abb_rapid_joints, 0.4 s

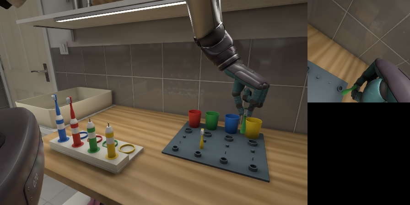R joints 9 50 34 83 107 -66 -65, 640 28 179, 0 -1 -100, 49 -87 1, 0, tips 15 33 124, 17 52 126, 6 45 64, -10 42 57, -22 42 52. Torso joints 763. Base. Camera 196 -241 351, 46 84 -29, 87 -49 -3
MoveAbsJ [8.7,50.2,34.1,83.3,107.2,-65.9,-65.0], vmax, fine, tool0;
g_MoveTo 0.0;
Set_thumb [15.1,33.2,124.2];
Set_index [16.5,51.9,125.6];
Set_middle [6.2,44.6,64.0];
Set_ring [-10.1,42.1,56.8];
Set_little [-21.7,41.5,52.0];
Set_torso [762.6];
Set_base [0.0,0.0,0.0];

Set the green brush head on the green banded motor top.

MoveAbsJ [10.6,34.3,39.5,101.6,113.6,-68.3,-59.3], vmax, fine, tool0;
g_MoveTo 0.5;
Set_thumb [18.6,52.7,117.9];
Set_index [18.6,40.4,120.5];
Set_middle [6.2,44.6,63.5];
Set_ring [-10.2,42.7,56.2];
Set_little [-21.7,41.5,51.0];
Set_base [0.1,0.1,0.0];
